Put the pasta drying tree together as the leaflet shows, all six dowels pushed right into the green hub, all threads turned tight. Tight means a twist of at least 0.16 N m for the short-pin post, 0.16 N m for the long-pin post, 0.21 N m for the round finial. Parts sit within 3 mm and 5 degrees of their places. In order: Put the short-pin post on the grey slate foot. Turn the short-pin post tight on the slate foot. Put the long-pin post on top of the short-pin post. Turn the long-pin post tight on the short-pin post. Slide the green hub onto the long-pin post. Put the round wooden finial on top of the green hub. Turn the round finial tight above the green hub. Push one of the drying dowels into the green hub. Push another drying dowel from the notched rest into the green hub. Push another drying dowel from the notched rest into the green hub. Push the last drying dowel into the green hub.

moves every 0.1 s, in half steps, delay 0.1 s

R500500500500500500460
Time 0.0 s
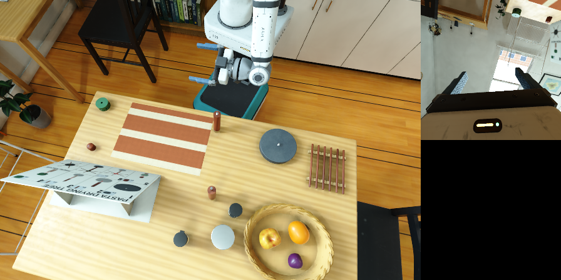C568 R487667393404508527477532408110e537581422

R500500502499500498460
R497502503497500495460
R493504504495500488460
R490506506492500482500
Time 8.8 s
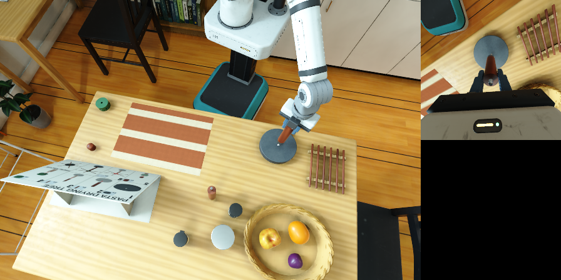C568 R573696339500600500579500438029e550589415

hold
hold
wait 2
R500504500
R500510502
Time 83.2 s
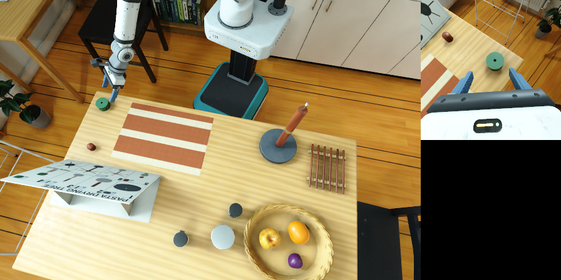C568 R384725400447578468450501587082e458602444

R483520502
R492508498
hold
hold
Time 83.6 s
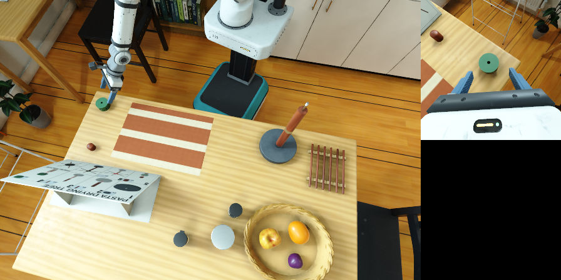C568 R381729400446579470451500587082e456605444

hold
hold
R497506497
R492512492500498500500
R485522486
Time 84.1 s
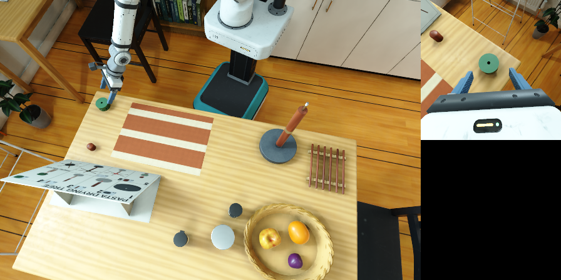C568 R380730400446579469451500587082e456606443

R480530482
R478532482
R480530482
R481528487
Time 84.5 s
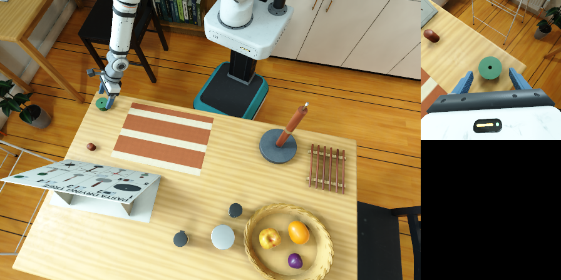C568 R376736396447579469450500587082e453613441

R482528489
R485522492
R489514493
hold
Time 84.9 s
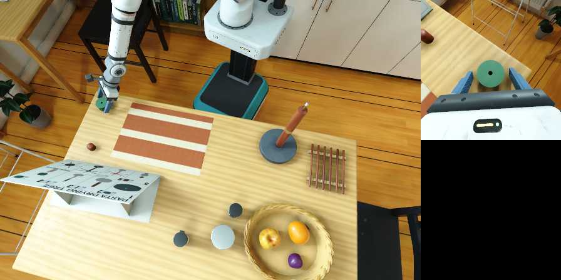C568 R373740394447579469450500587082e450618440

R498502500
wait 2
R500500500500500500460
R500500500500500500460
R500498500500500500460
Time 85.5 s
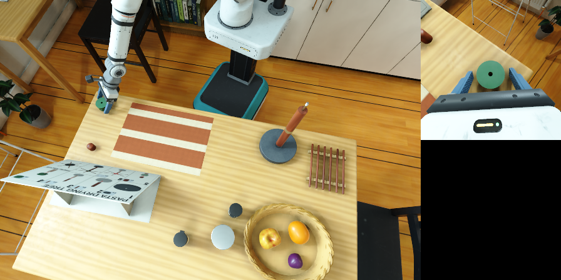C568 R372741394447579469450500587080e450619440

R500498500500500500460
R500498500500500500460
R500500500500500500460
R500500500500500500490
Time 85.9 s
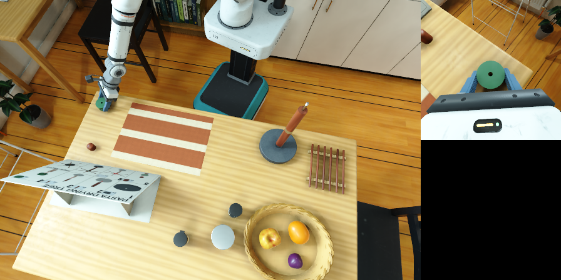C568 R372741394447579469450500587056e450619440

R500500500500500500490
R500500500500500500490
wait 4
R502490500
R503476503
R508452502
R515434498500498500500
